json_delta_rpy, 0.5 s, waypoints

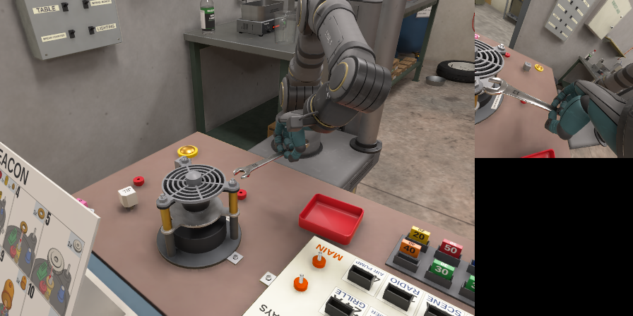R 377 151 136, 9 -17 -98, -52 -85 10, 0, tips 12 29 89, 16 47 91, 5 27 69. Base. Camera 852 441 470, -65 -55 -52, -64 77 -2

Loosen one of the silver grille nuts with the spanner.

{"arm": {"position": {"x": 14.3, "y": 1.3, "z": -5.8}, "thumb": {"thumb_x": 6.1, "thumb_y": 20.0, "thumb_z": -11.9}, "index": {"index_x": 4.5, "index_y": -18.2, "index_z": -15.1}, "middle": {"middle_x": 0.0, "middle_y": 0.2, "middle_z": 0.4}}, "base": {"forward": 0.2, "left": 0.0, "turn_left": 0.0}}
